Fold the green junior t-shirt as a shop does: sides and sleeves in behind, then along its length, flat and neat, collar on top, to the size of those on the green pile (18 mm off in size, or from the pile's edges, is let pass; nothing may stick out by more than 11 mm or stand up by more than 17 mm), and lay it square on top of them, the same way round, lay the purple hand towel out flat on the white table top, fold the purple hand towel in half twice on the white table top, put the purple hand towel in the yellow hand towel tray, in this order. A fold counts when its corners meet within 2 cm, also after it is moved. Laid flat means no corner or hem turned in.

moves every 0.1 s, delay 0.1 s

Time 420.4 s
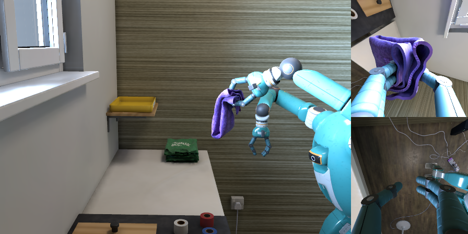C512 R616645694499600500600501501029t500476645i512522647m488522647e649576760 L553550564425549544458413525008t500513645i512489646m488488645e655561511

R500471500500500501500e506489500 L503469500500500501500e497482505
R500475500e506489499 L501474500e499482505
R501481500e506491497 L499481500e500483507
R500485500500500499500e507494496 L497487500500500499500e501484508
R500494500500500498500e505501495 L493498500500500498500e499490509
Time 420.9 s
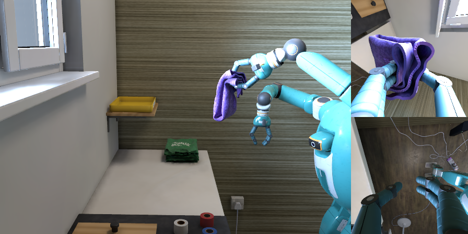C512 R616630694498600500600502501029t500476645i512522647m488522647e653570759 L554535564424548544459412525008t500513645i512489646m488488645e655549514

R500504500500500497500e500510497 L491509500500500497500e494502507
Re498510499 L493511500e493507503
L497505500
hold
hold
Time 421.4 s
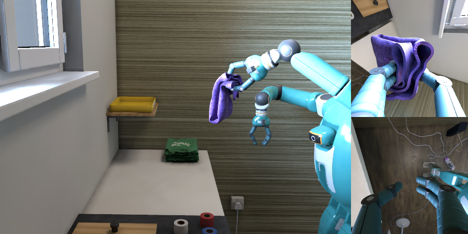C512 R615631694501600500600499501029t500476645i512522647m488522647e653573758 L551538564426551544456414525008t500513645i512489646m488488645e652550516

R501499500
hold
hold
hold
hold
